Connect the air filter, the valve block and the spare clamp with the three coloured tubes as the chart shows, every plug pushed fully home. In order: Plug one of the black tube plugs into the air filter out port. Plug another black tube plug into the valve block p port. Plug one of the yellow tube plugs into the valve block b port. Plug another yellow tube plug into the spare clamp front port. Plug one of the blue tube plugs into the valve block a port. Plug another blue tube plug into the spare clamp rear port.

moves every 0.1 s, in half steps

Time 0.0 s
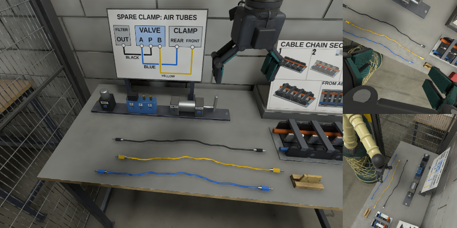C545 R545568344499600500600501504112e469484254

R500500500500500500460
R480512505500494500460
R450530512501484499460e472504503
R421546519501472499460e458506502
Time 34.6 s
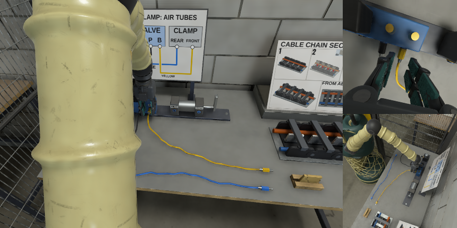C545 R474644399500600500599500488032e481509307

R576456440500514500500
R600482439500528500500
R610498440500538500500
R611506442497544500500
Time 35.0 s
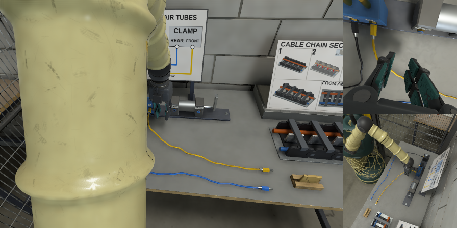C545 R494639386500600501595501470032e489501295

R612506443497544500500
R614508445499544499500
R612506443499544499500
R611506442499544499500
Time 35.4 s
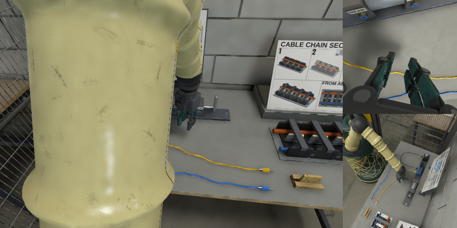C545 R518640373499600500580501441032e496499290

R612506443499544499500
R614506442499544499500
R612506443500544497500
R612508443500544497500
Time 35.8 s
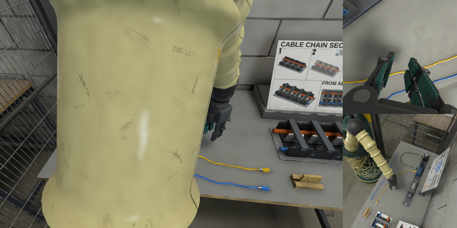C545 R543641361499600500557501418032e504498286

R612508443499544499500
R612506443499544499500
R612506443499544499500
R612508443499544499500
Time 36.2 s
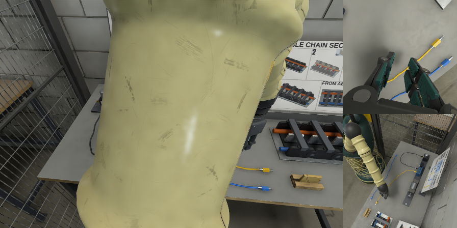C545 R567643348499600500527500404032e512499285

R612510443500544497500
R602512447500540497500e545516501
R588514453499534499500
R565512464499520499500
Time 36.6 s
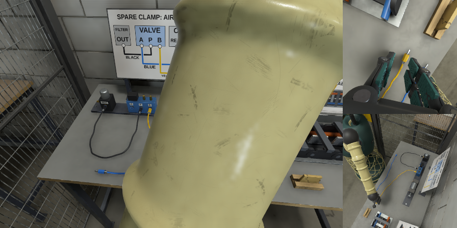C545 R589646337499600500497500400032e523503284

R541510476
R517504489
R504500496
hold
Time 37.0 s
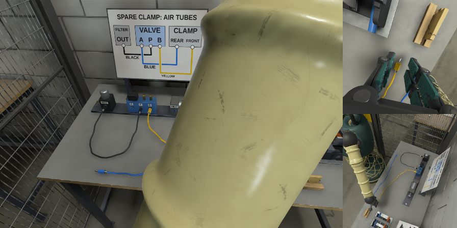C545 R594647334499600500494500400032e526504284

hold
R475516503500504500500
R452532502501506499500
R446542502500506497500
